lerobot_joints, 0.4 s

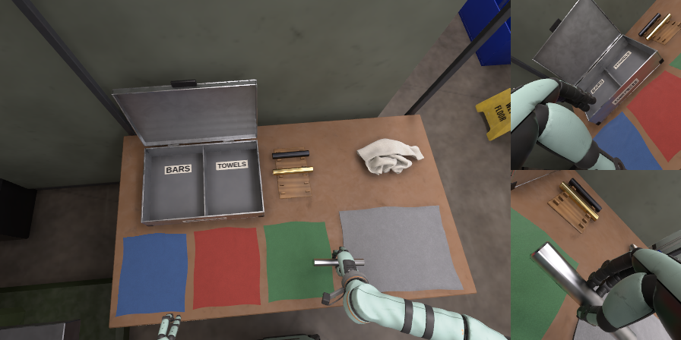R joints 99 51 -90 103 -146 85 -114, 561 -109 971, 1 0 -100, 99 -16 1, 15, tips 12 27 104, 21 54 105, 4 56 105. L joints 87 94 -34 115 133 -116 85, 425 308 1227, 0 0 -100, -100 0 0, 81, tips 13 10 103, 18 -89 104, 3 -90 105. Torso joints 234. Base. Camera 540 143 1891, 34 -3 -94, -8 -100 0
{"right_j1.pos": 99.5, "right_j2.pos": 51.4, "right_j3.pos": -89.7, "right_j4.pos": 102.6, "right_j5.pos": -145.5, "right_j6.pos": 84.7, "right_j7.pos": -113.8, "right_grip.pos": 19, "right_thumb_x.pos": 11.7, "right_thumb_y.pos": 27.0, "right_thumb_z.pos": 104.1, "right_index_x.pos": 20.8, "right_index_y.pos": 53.7, "right_index_z.pos": 105.2, "right_middle_x.pos": 4.2, "right_middle_y.pos": 56.4, "right_middle_z.pos": 104.8, "left_j1.pos": 86.9, "left_j2.pos": 93.8, "left_j3.pos": -33.9, "left_j4.pos": 115.3, "left_j5.pos": 132.9, "left_j6.pos": -115.9, "left_j7.pos": 85.3, "left_grip.pos": 100, "left_thumb_x.pos": 12.7, "left_thumb_y.pos": 10.3, "left_thumb_z.pos": 103.3, "left_index_x.pos": 17.8, "left_index_y.pos": -89.0, "left_index_z.pos": 104.3, "left_middle_x.pos": 3.4, "left_middle_y.pos": -89.5, "left_middle_z.pos": 105.3, "t1.pos": 233.8, "forward.pos": 0.0, "left.pos": 0.0, "turn_left.pos": 0.0}

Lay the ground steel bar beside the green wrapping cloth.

{"right_j1.pos": 100.0, "right_j2.pos": 51.7, "right_j3.pos": -89.7, "right_j4.pos": 103.7, "right_j5.pos": -145.7, "right_j6.pos": 85.5, "right_j7.pos": -113.4, "right_grip.pos": 0, "right_thumb_x.pos": 19.5, "right_thumb_y.pos": 59.0, "right_thumb_z.pos": 88.1, "right_index_x.pos": 16.8, "right_index_y.pos": 33.7, "right_index_z.pos": 96.2, "right_middle_x.pos": 4.2, "right_middle_y.pos": 45.5, "right_middle_z.pos": 99.8, "left_j1.pos": 86.7, "left_j2.pos": 94.9, "left_j3.pos": -33.5, "left_j4.pos": 116.0, "left_j5.pos": 133.4, "left_j6.pos": -115.4, "left_j7.pos": 85.1, "left_grip.pos": 100, "left_thumb_x.pos": 12.7, "left_thumb_y.pos": 10.3, "left_thumb_z.pos": 103.3, "left_index_x.pos": 17.8, "left_index_y.pos": -89.0, "left_index_z.pos": 104.3, "left_middle_x.pos": 3.4, "left_middle_y.pos": -89.5, "left_middle_z.pos": 105.3, "t1.pos": 233.9, "forward.pos": -0.2, "left.pos": -0.4, "turn_left.pos": 0.0}
